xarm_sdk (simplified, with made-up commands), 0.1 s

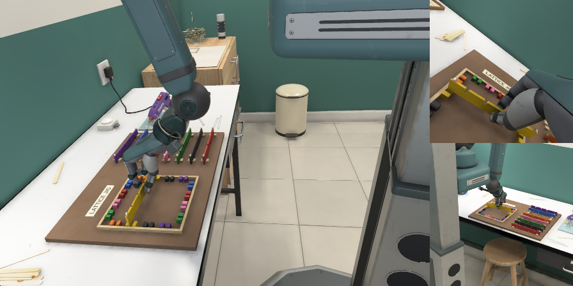R 436 145 806, 4 12 -99, 98 19 6, 0, tips 16 40 124, 16 55 126, 6 45 64. Base. Camera 38 565 1219, 39 -78 -50, -91 -40 -8
arm.set_servo_cartesian([435.6, 145.5, 806.3, 176.4, -6.2, 101.1])
arm.set_gripper_position(0)
arm.move_thumb(15.8, 39.9, 124.3)
arm.move_index(16.2, 54.6, 125.8)
arm.move_middle(6.3, 44.8, 64.1)
base.move(0.0, 0.0, 0.0)

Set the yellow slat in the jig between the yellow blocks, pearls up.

arm.set_servo_cartesian([435.6, 145.5, 800.5, 176.4, -6.2, 101.1])
arm.set_gripper_position(2)
arm.move_thumb(17.0, 45.9, 122.3)
arm.move_index(17.2, 47.9, 123.7)
arm.move_middle(6.2, 44.1, 64.6)
base.move(-0.2, 0.0, 0.0)
